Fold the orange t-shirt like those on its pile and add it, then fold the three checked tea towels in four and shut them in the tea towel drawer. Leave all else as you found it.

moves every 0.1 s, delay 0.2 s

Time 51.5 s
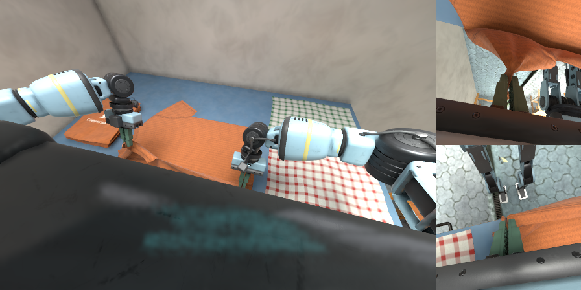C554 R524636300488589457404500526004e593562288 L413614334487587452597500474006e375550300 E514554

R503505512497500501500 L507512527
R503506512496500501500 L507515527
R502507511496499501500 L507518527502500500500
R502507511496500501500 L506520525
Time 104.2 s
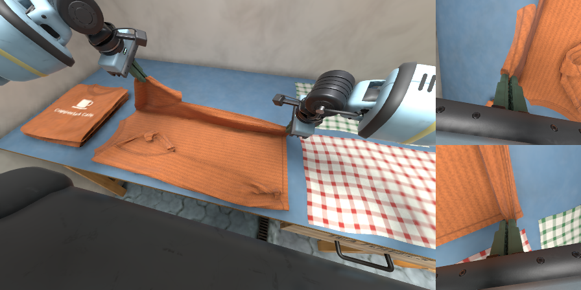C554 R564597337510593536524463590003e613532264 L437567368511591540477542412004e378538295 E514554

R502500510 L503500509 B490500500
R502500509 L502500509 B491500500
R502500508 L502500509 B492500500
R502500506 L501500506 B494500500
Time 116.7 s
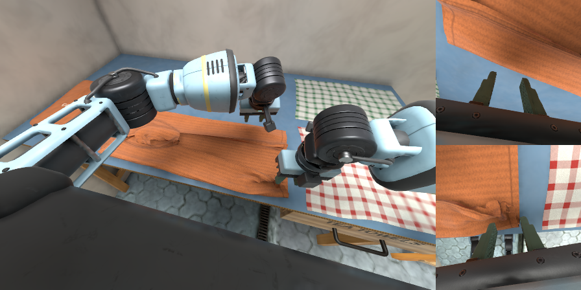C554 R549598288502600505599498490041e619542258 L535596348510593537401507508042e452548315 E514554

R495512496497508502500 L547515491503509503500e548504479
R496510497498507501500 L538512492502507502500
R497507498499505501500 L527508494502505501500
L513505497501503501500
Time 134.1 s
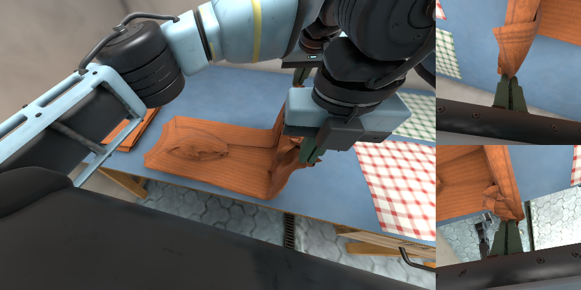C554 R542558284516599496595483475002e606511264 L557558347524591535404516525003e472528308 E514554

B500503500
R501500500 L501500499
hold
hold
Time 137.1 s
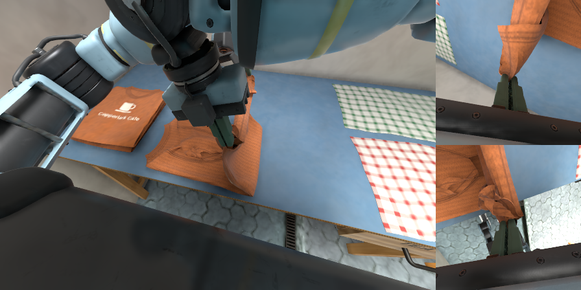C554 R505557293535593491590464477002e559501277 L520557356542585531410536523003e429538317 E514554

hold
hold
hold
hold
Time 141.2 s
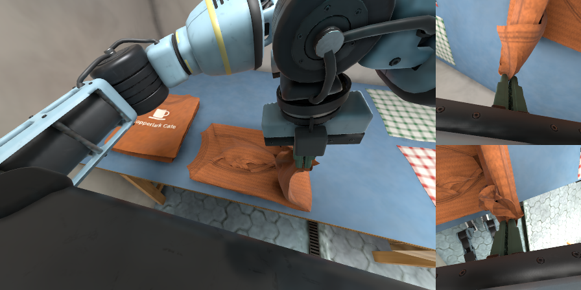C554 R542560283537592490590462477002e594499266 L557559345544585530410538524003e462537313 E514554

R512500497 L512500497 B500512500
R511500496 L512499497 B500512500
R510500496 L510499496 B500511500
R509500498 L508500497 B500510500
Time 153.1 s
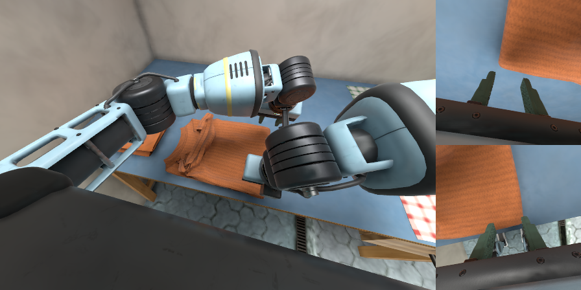C554 R529592287507597525597500475045e599520272 L544592342510592537403500525045e462549313 E514554

hold
hold
hold
hold
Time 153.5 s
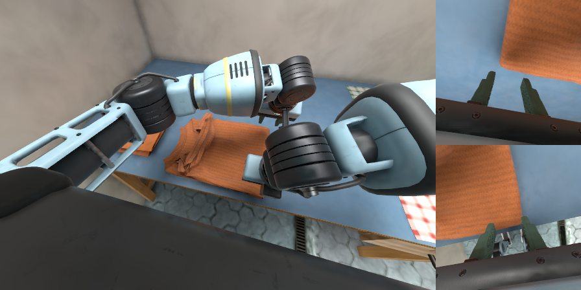C554 R530592287507597525597500475045e600520272 L544592341510592537403500525045e463549312 E514554

hold
R500504500 L499504501
R500508501 L499508501
R500513501 L499513502
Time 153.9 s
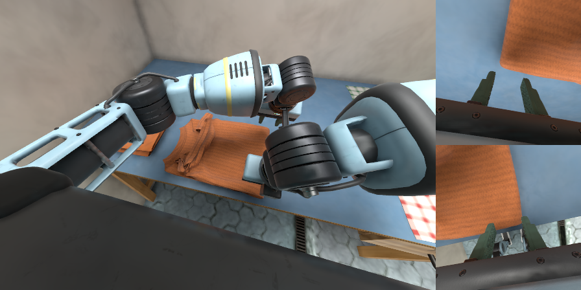C554 R530592287507597525597500475045e600520272 L544592342510592537403500525045e463549312 E514554

R499516502 L498516502
R499518502 L497518502
R500517502 L498517502
R500517502 L498517502
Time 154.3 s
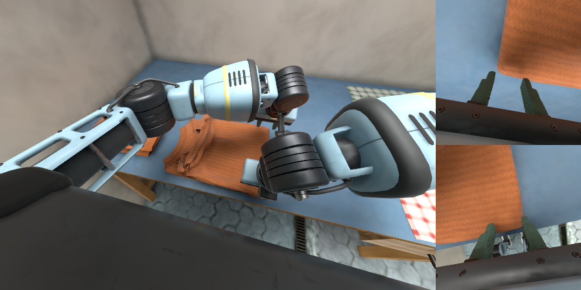C554 R529598288507597524597500475045e599524273 L543598342510593537403500525045e462552312 E514554

R500517501 L498516502
R499513501 L498513502
R500509501e499503501 L499509502
R500504501500500500497 L499504501499500501497
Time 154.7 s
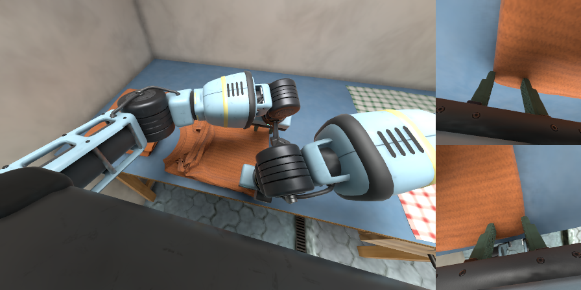C554 R529605288507597524597500475045e599529274 L542605343510593537403500525045e461556312 E514554

L500501500499500500509
L500502499500500500500
R500500500
hold
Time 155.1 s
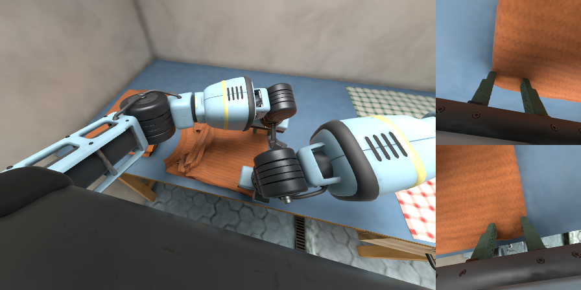C554 R529608289507597524597500475042e598531275 L542608344510593536403500525044e461557311 E514554

hold
R500501500 L500501501
R500502500500500500503 L500502501
R500503501 L500503501
R500503501 L501503501
R501503501 L501503501
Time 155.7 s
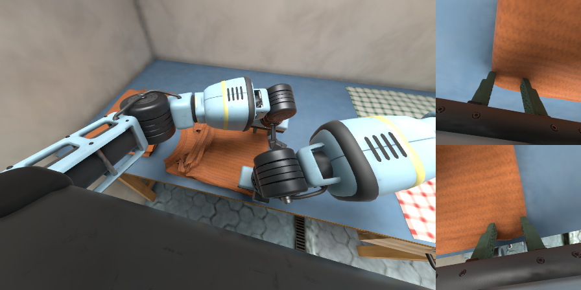C554 R529608289507597524597500475042e598531275 L542608344509593536403500525044e461557311 E514554

R501503501 L500503501
R500503501500500500497
R500503500 L500502501
R500503500 L500502501
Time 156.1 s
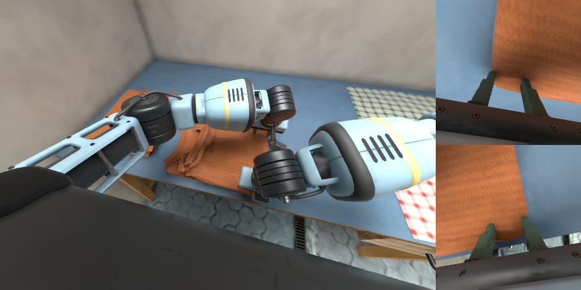C554 R529610289507597524597500475045e598532275 L543609344510593536403500525044e462558311 E514554

hold
R500502501500500500496 L500502501500500500494
R499502501 L499503502
R498503501500500500494 L498503502500500500494
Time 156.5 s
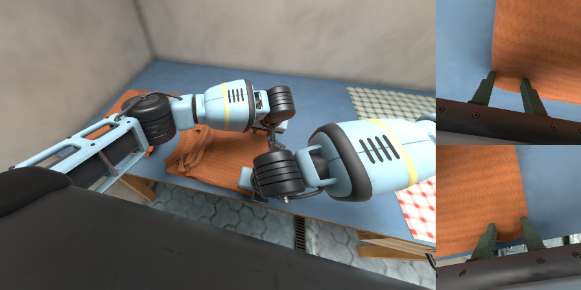C554 R529610290507597525597500475042e598532275 L542610345510593536403500525044e462558311 E514554

R498503501
R498503501500500500494 L498502501500500500494
L497503502
R498503501500500500494 L497503502500500500494
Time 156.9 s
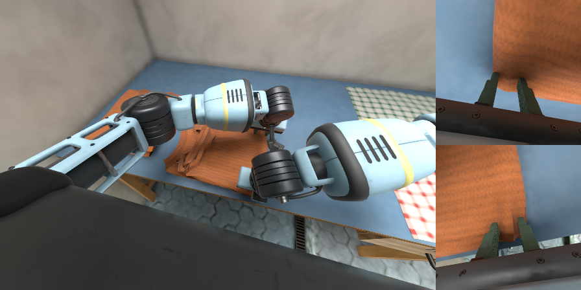C554 R529610290507597525597500475032e597533276 L542610345510593536403500525032e461558311 E514554

R498503501 L497503502
R498503501500500500494 L497503502500500501494
R497503501 L497504502
R497503501499500501493 L497504502499500500494
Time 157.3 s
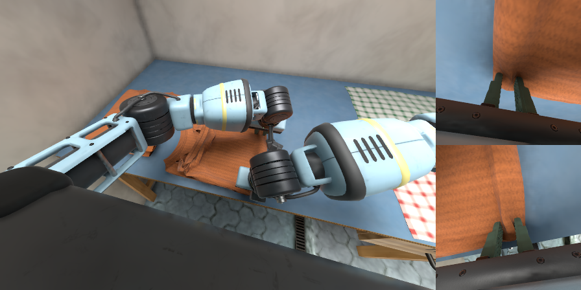C554 R528610290507596525597500475022e597533276 L541610345510593537403501525022e460559312 E514554

L496503502
R498504500500500500496 L496503502500500501497
R497504501 L497504502
R497503500 L497504502500500500495
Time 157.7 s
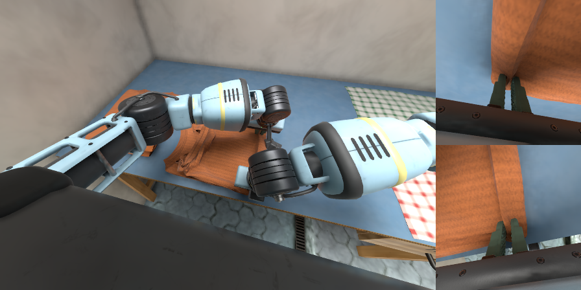C554 R527610291507597525597500475011e596533276 L541610346510593536403501526011e459559312 E514554

R497503500
L497503502
R498504501
L498504502500499501500
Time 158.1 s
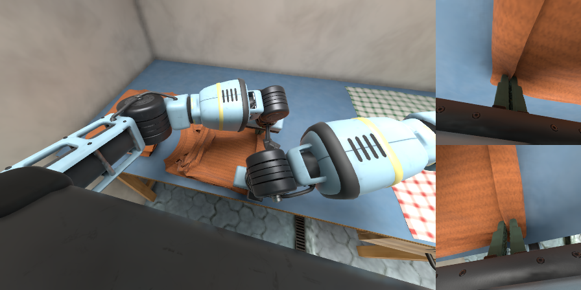C554 R527610291507596525597499475007e595533277 L540610346510593536403501526002e459559312 E514554

R499503500
hold
hold
hold
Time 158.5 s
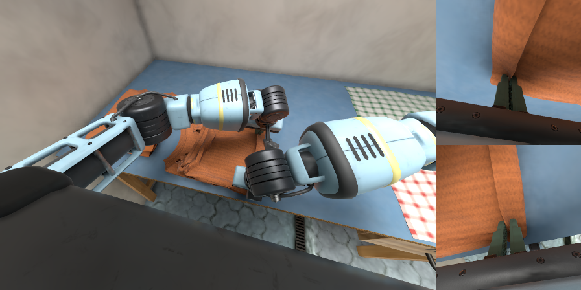C554 R526610291507596525597499475007e595533277 L540610346510593536403500525002e459559312 E514554

hold
R498498501 L498498501
R497491501499500501500 L497491501
R495482501 L497483502
R494476501499500500500 L497476502499500499500
R492474501499500498500 L496473502499500498500
R492474502499501497500 L494474502499500497500
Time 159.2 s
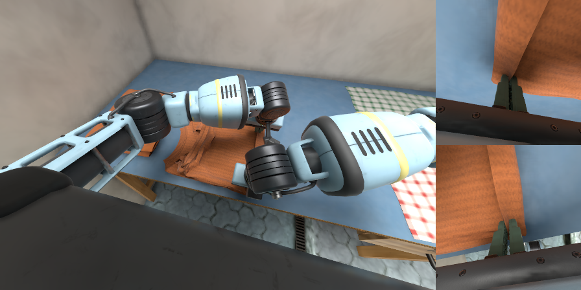C554 R525606291506597525597500475006e595531277 L539606346509593536403500525002e458557312 E514554

R491474503499500496500e485479503 L494475502499500496500e493495504
R491475503499500496500 L492475503499500496500e487490505
R491475503499500496500 L492474503499500496500
R492474503499500496500 L492474504499500495500
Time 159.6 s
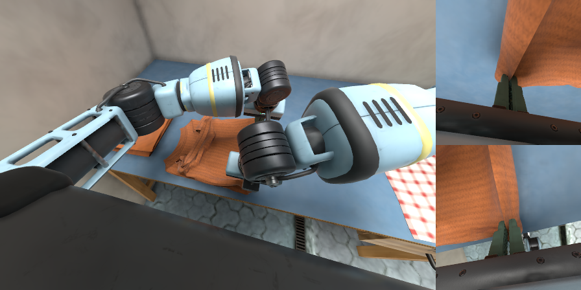C554 R522595292510597523597496475006e590524278 L537595347513593535403504525002e454553314 E514554

R493474503499500496500 L492475503499500496500
R495475503499500496500 L492475503499499496500
R497475503499499496500 L493475503499499496500
R498475503499498496500 L493474504499498496500
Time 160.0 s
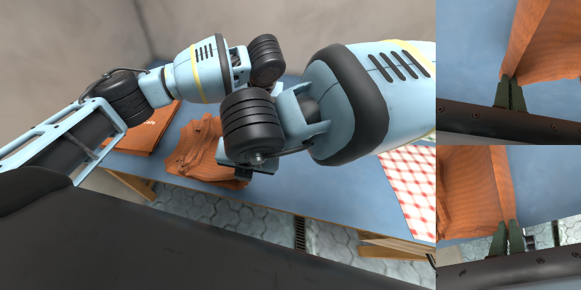C554 R518584293516596522596489475006e584516278 L533584348519592534404511525002e449548316 E514554

R499474503499497495500 L494474504499497496500
R499474503499497495500 L494474505499497495500
R499475503499497496500 L494474505499497495500
R500475503499497496500e494482494 L494474505499497495500
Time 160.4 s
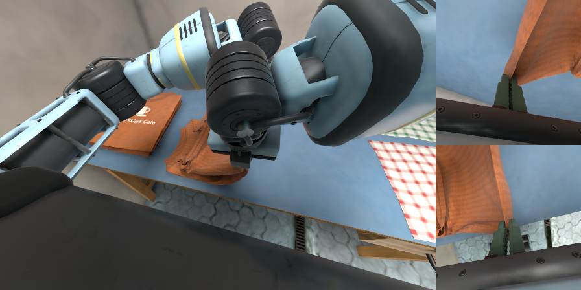C554 R517573294522595521596483478006e581510277 L530573350524591533404517522002e445544317 E514554

R501474504499497495500e493482494 L495475505499497496500
R500474505500497495500 L495475505499497496500
R500475505500497496500 L495474506499497495500
R501474505499497496500 L495474506499497495500
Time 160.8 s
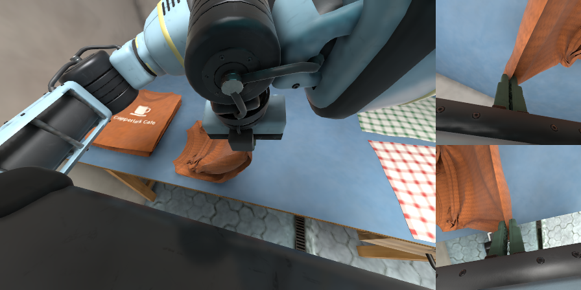C554 R517562296527594521596476482006e578503275 L527562352529590533405524518002e442540318 E514554

R502474505499497495500 L495474506500497496500
R502475504499497495500 L495475506500497496500
R501480504500498496500 L496480505499498496500
R501486503500498498500 L498486503499498497500
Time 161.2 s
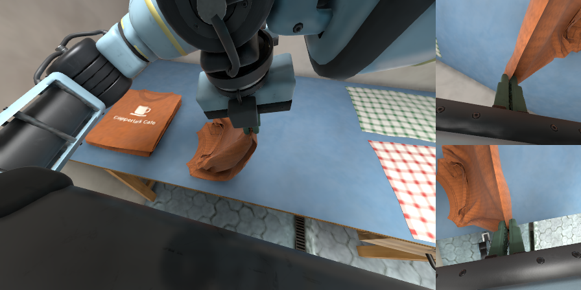C554 R518551298532592521594470487006e575498273 L525551354533588533406530513002e441536318 E514554

R501493502500499499500 L499493502500499499500
hold
hold
hold
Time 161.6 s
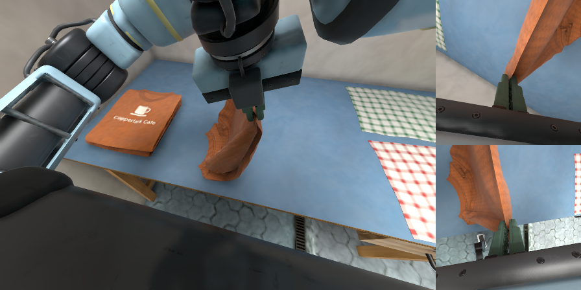C554 R518544299535591522594466489006e574496272 L524544356536587533407534510002e440533317 E514554

hold
hold
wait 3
R500498500 L500498500
R500493500e500497500 L500493500e501495499
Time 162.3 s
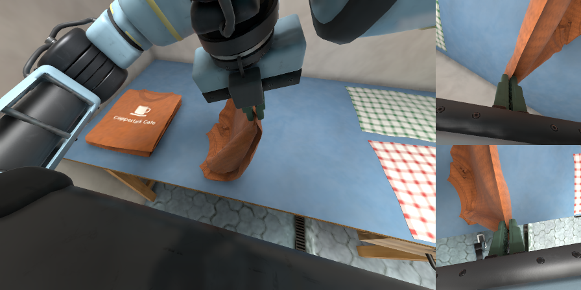C554 R518544299535591522594466489006e573496272 L524544356535587533407534511002e440533317 E514554

R500486499e500492500 L500485499e503490498
R500480499e500486499 L500478499501500500500e504485497
R500475499501500500500e499482498 L500474499e505482496
R500473499e499480497 L500472499e504479495
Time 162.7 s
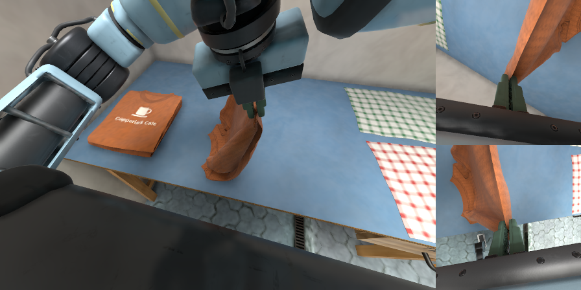C554 R518543300535591522594466489006e574497273 L524543357536587534407534511002e441534318 E514554

R500476500e499479496 L500475499501500499500e502478495
R500477500e498478495 L500476499e502478494
R500477499501500499500e498477495 L500477500e502477494
R500477499e498477494 L500476500e502476493
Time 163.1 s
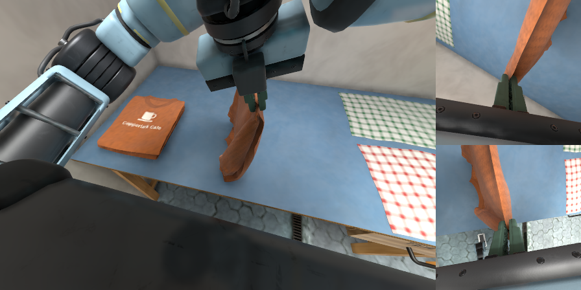C554 R519542304535591522594466489006e574499275 L525541360536587535407534511002e444536320 E514554

R499478499e498478493 L500478499e502477492
R499478500e498478492 L500478499e502477491
R500480500e498478491 L500478500501499500500e502477490
R500480499e498479490 L500479500e503477489
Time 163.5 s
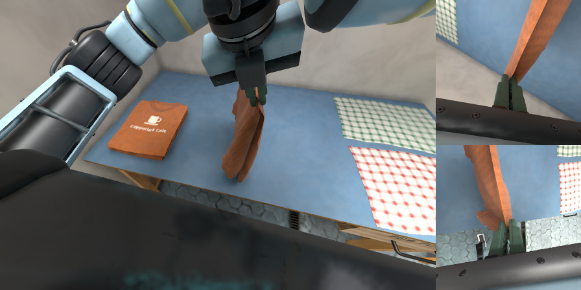C554 R521543309536590523593466489006e575500278 L527542365536587535407534511002e446537322 E514554

R500481499e498479489 L500481499e503477488
R500481500e497480488 L500482499e504478486
R500484501e496482488 L500486501e506479484
R500489502e496485487 L500491502499500500500e507481481
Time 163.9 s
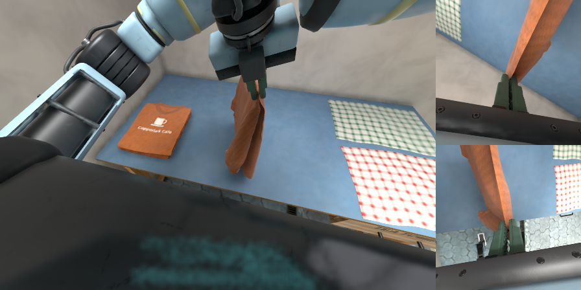C554 R523545316536590523593466488006e576501282 L529544373536586536407534511002e449537325 E514554

R500497503498500501500e497493491 L500500502498500500500e508489485
R501503503e499501498 L500507503498500500500e506500493
L501509502
L500500501
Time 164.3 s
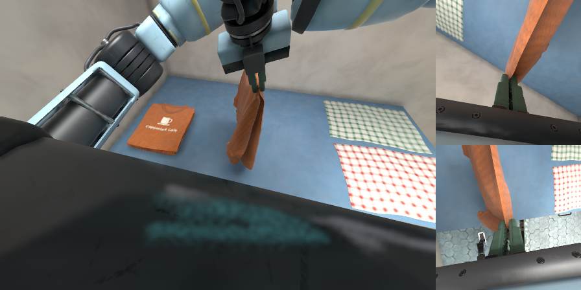C554 R526550328535591522594466489006e577503287 L532549384536587534407534511002e455537329 E514554

hold
hold
hold
hold
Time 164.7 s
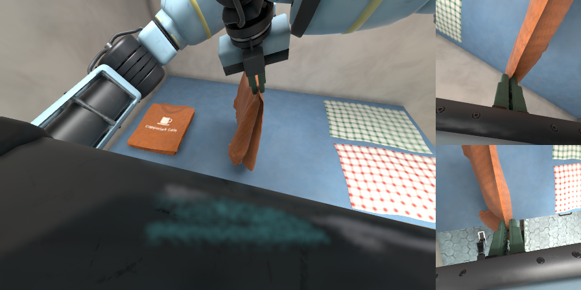C554 R526550327535591521594466489006e577504287 L531550384536587533407534510002e455539328 E514554

hold
L500498500500500500500
hold
hold
